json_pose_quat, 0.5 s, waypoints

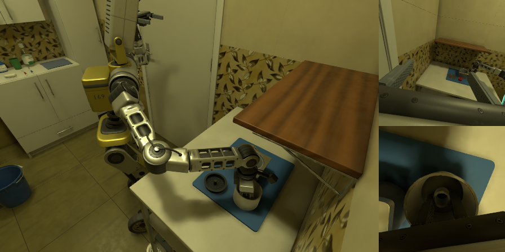R 450 -568 857, 14 -9 -99, -49 -87 1, 31. L 250 309 1346, 71 -70 -7, -71 -70 -7, 110. Base. Camera 123 -913 1510, 21 77 -60, 97 -26 1
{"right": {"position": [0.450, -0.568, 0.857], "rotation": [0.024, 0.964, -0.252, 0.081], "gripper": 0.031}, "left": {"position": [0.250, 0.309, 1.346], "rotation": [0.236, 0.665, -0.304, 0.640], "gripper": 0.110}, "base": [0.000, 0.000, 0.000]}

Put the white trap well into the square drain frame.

{"right": {"position": [0.441, -0.574, 0.868], "rotation": [0.023, 0.964, -0.251, 0.081], "gripper": 0.021}}
